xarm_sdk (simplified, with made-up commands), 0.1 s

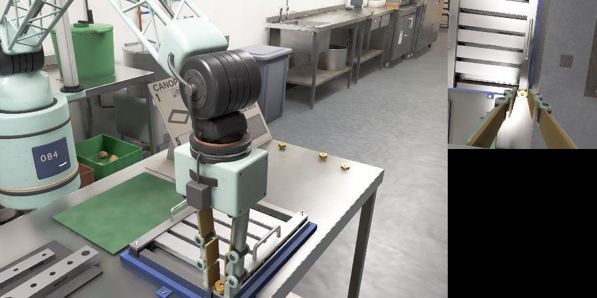R 1023 -212 940, 0 0 -100, 100 -2 0, 32. Base. Camera 1357 -640 1422, -56 73 -41, 79 61 0
arm.set_servo_cartesian([1023.5, -212.0, 939.5, 179.9, 0.0, 89.0])
arm.set_gripper_position(154)
base.move(0.0, 0.0, 0.0)

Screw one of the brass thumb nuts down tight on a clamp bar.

arm.set_servo_cartesian([1023.5, -212.0, 939.4, 179.9, 0.0, 88.0])
arm.set_gripper_position(0)
